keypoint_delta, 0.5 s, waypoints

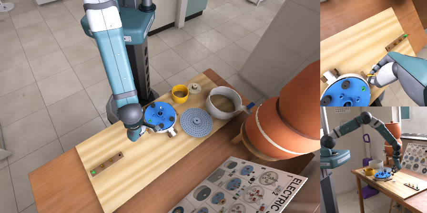R -58 642 267, 38 76 53, -56 64 -52, 1, tips 15 35 124, 16 58 126, 7 44 65. Base. Camera 748, 1 86 52, 100 -2 0

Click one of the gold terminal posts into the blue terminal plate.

R560498556503517475496501502t501506498i501493498m500500500 B500500500
